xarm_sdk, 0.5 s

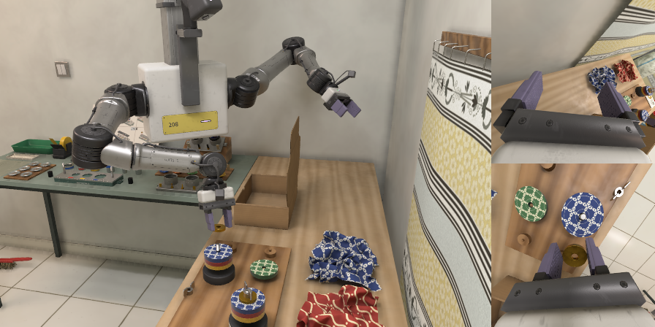R 526 -42 148, 34 -1 -94, 2 -100 2, 41. L 318 531 382, 79 26 -55, 43 -88 20, 94. Base. Camera 1503 -349 706, -87 35 -34, 37 93 -1
right.set_servo_cartesian([526.0, -42.1, 147.6, 178.9, -19.9, 1.3])
right.set_gripper_position(372)
left.set_servo_cartesian([318.1, 530.6, 381.7, 160.3, -54.4, 42.1])
left.set_gripper_position(850)
base.move(0.0, 0.0, 0.0)

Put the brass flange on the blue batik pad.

right.set_servo_cartesian([585.5, -64.4, 148.8, 180.2, -16.0, 5.4])
right.set_gripper_position(287)
left.set_servo_cartesian([318.1, 530.9, 381.9, 160.3, -54.4, 42.1])
base.move(-0.1, -0.1, 0.0)
